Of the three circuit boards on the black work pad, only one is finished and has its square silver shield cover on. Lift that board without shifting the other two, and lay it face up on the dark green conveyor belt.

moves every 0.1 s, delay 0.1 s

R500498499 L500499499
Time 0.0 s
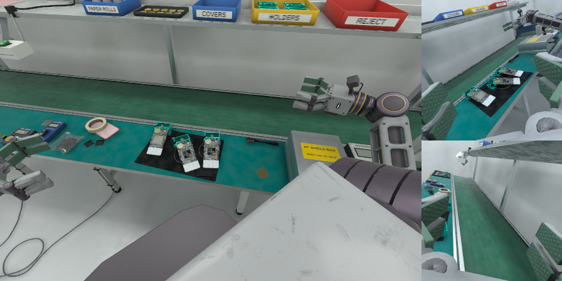C547 R573581380415507552552504585112e605620261 L403583312584507554554502416112e387621196

R500496499 L500496499
R500490499e500491501 L500490499e500491501
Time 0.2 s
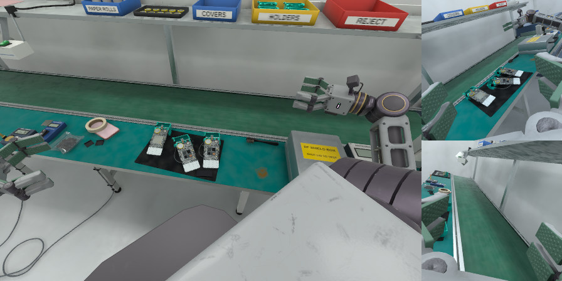C547 R573580380415507552552504585112e605620261 L403583312584508554554502416112e387621196

R500482498e500482500 L500482498e500482500
R500474498e500477500 L500475498e500477501
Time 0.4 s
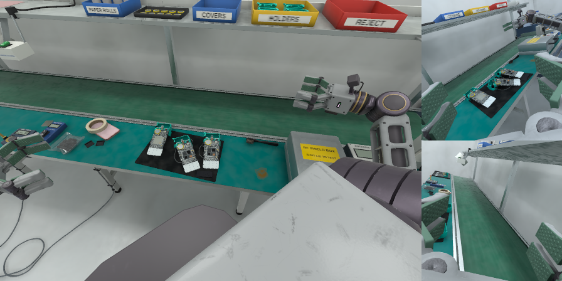C548 R573580380415507552552504585112e605621261 L403583312584507554554502416112e387622196

R500472498e502477502 L500473498e499477502
R500474499e502478502 L500474499e499478502
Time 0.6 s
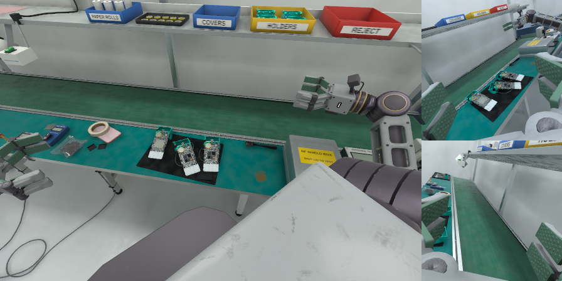C547 R573579380415507552552504585112e605621261 L403582312584508554554502416112e387622196

R500478499e500479501 L499478499e499479501
R500479499e499480500 L500480499e500480500
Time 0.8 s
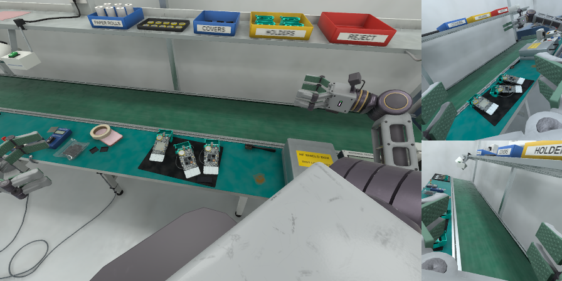C547 R573579380415507552552504585112e605620261 L403582312584508554554502416112e386620196

R499479498e499480500 L500480498e500480500
R500483498e499481499 L500483498e502481500
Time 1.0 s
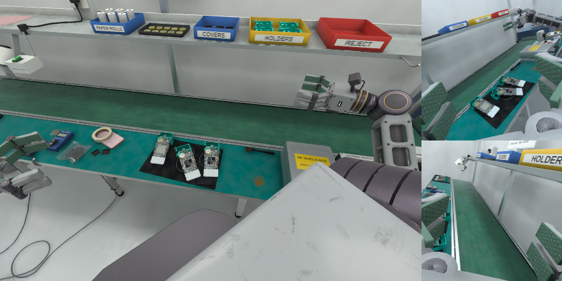C547 R573579380415507552552504585112e605621261 L403582312584508554554502416112e386622196

R500490499e498486499 L500490498e502487500
L500497499
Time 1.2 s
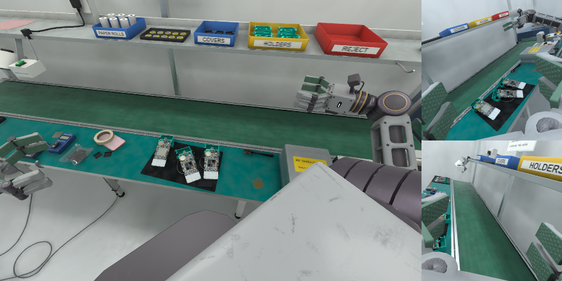C547 R573580380415507552552504585112e605621261 L403583312584508554554502416112e387622196

hold
hold
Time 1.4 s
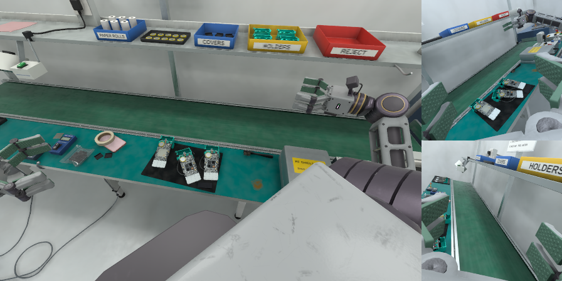C547 R573581380415507552552504585112e605620261 L403584312584508554554502416112e387621196

hold
hold
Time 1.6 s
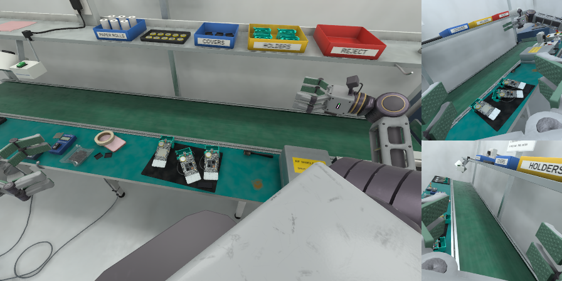C547 R573581380415507552552504585112e605620261 L403584312584508554554502416112e387621196

Re506495497
Re513488493
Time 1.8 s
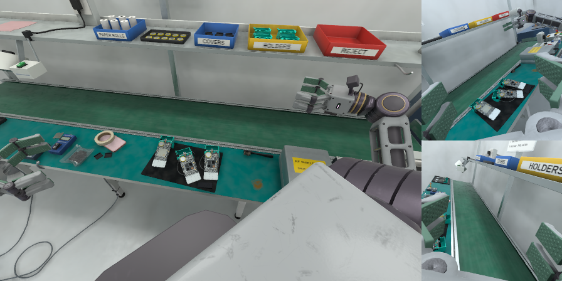C547 R573581380415507552552504585112e605620261 L403583312584508554554502416112e387621196

Re517483490
R500498498e517482490
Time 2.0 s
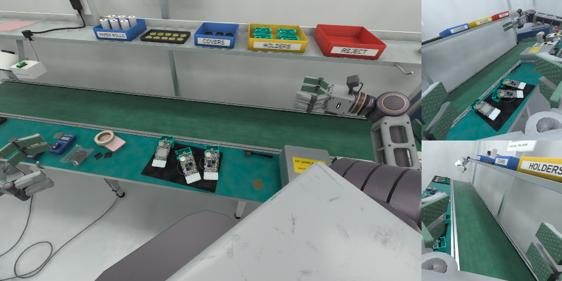C547 R573581380415507552552504585112e607618259 L403583312584508554554502416112e387621196

Re516481491
Re515481492
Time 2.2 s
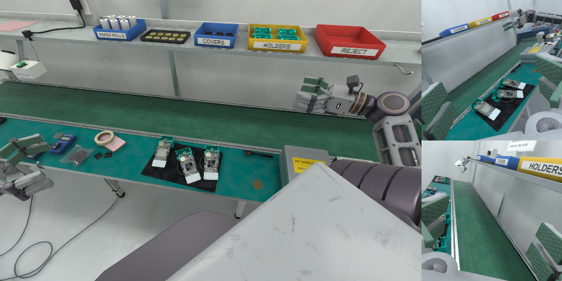C547 R573581380415507552552504585112e613612256 L403583312584508554554502416112e387621196

Re515481493
Re514481494
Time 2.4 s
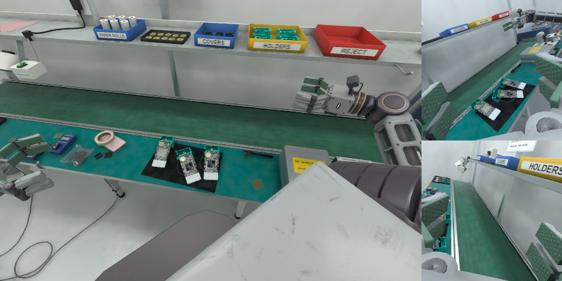C547 R573581380415507552552504585112e614610255 L403583312584508554554502416112e387621196

Re514480494
Re513479494
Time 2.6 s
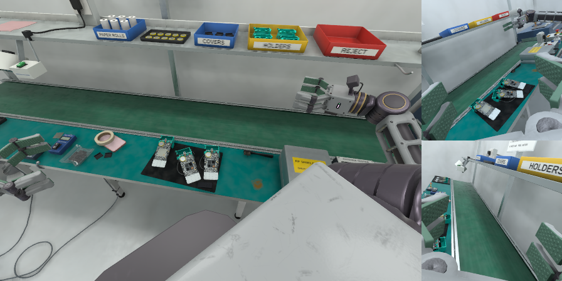C547 R573581380415507552552504585112e617606253 L403583312584508554554502416112e387621196

Re512480495
Re512480496
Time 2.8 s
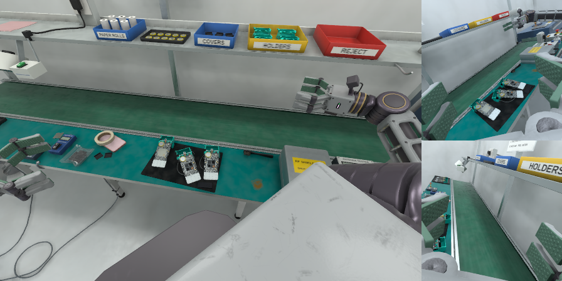C547 R573581380415507552552504585112e620601252 L403583312584508554554502416112e387621196

Re510482497
hold
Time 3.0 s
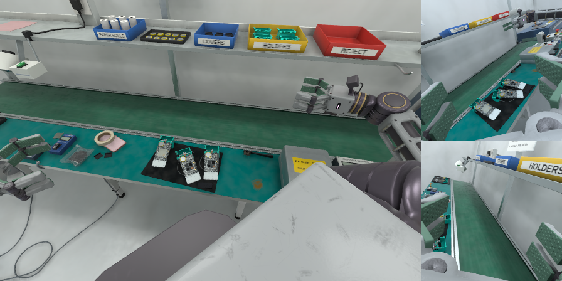C547 R573581380415507552552504585112e623597251 L403583312584508554554502416112e387621196

hold
hold
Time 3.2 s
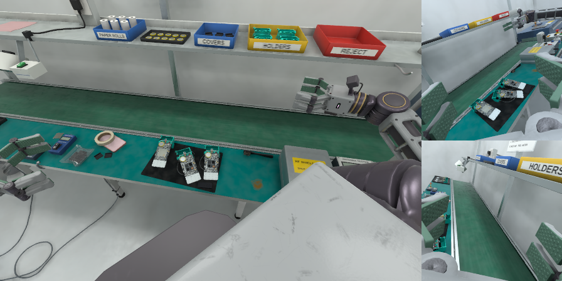C547 R573581380415507552552504585112e624594251 L403584312584508554554502416112e387621196

hold
R488503498502503501466e490516496
R474510497504507503500e476534491
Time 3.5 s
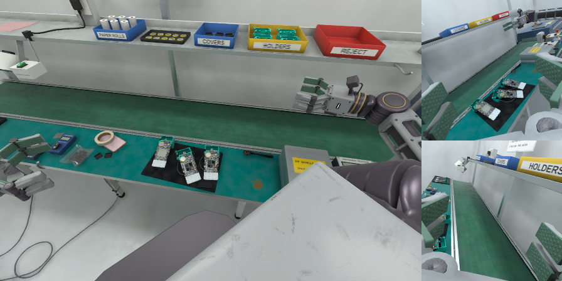C547 R573581380415507552552504585112e624594250 L403584312584508554554502416112e387621196

R461516496505510504500e468540485
R454519495505511505500e469531481
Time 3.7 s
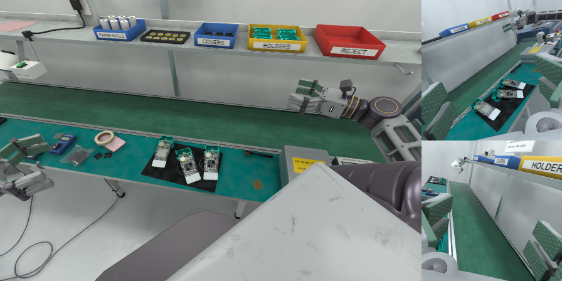C547 R567583380417504556556503583098e619601248 L403583312584508554554502416112e387621196

R450521493504511506500e473521479
R451522491502511506500
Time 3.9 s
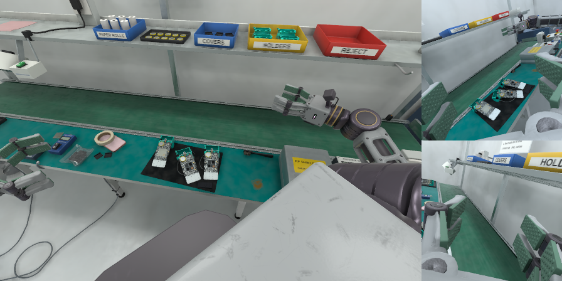C547 R558588379422498563563502578078e612609244 L403583312584508554554502416112e387621196

R452523490500510506500
R452523489499510506500
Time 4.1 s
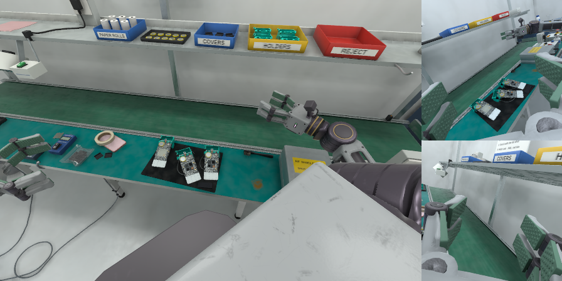C547 R547593378428494569569504572078e607612240 L403584312584508554554502416112e387621196

R453523488498509506500
R453523487496508505500e499500498
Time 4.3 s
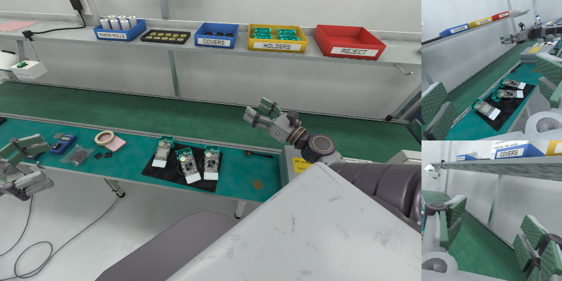C547 R537598376434491574574508567078e602615237 L403584312584508554554502416112e387621196

R455523487494507504500e519491512
R457523487493506504500e531487528
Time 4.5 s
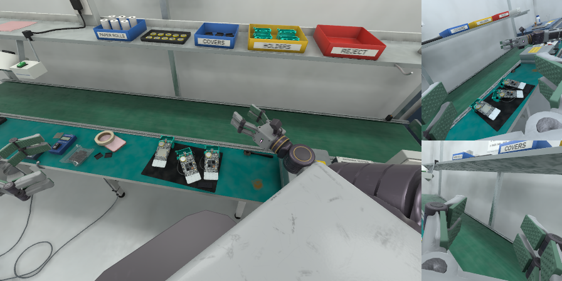C547 R527603374439490579578513562078e600616235 L403584312584507554554502416112e387621196

R462521488492505503500e534486540
R468519489492504501500e528489544
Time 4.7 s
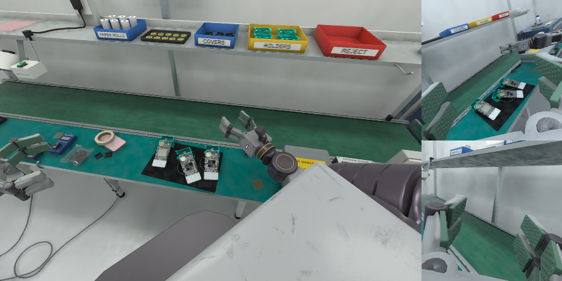C547 R517608372444491582580518557078e605614240 L403583312584507554554502416112e387621196

R470517489492504501500e516497541
R466517489490505500500e504507543
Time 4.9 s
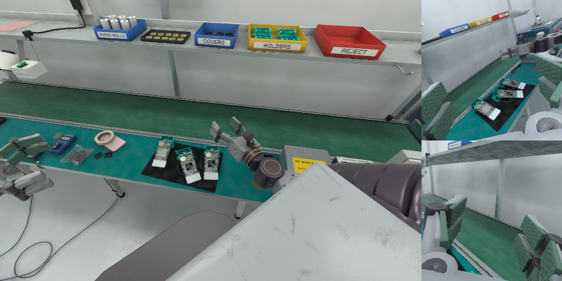C547 R510612369447496585582522553078e611612248 L403583312584508554554502416112e387621196

R460520488488505499500e491517543
R457521488486506498500e479525539
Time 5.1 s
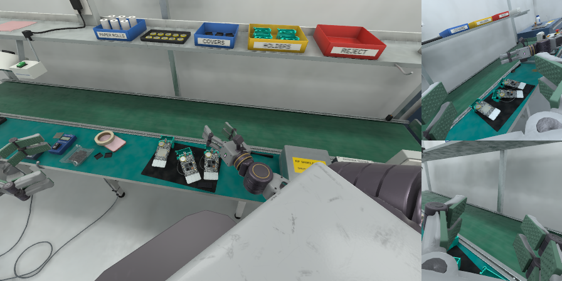C547 R500617367451503587584527546078e610616261 L403583312584508554554502416112e387621196

R459519490486506497500
R461516491486506496500
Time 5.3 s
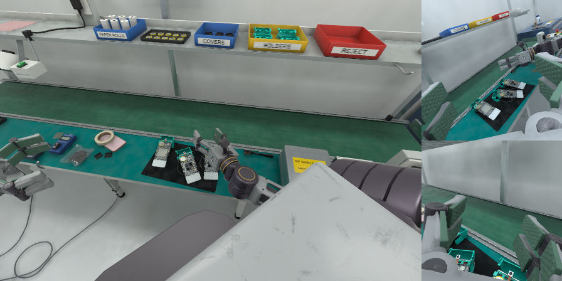C547 R491622364456513589587530539078e603623267 L403583312584508554554502416112e387621196

R462514492485506495500
R461513494485506494500
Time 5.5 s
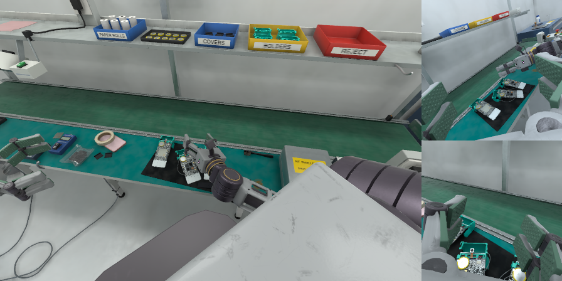C547 R485625363460521589589531533078e598626269 L403584312584508554554502416112e387621196

R461511497485507492500
R462509499486509491500
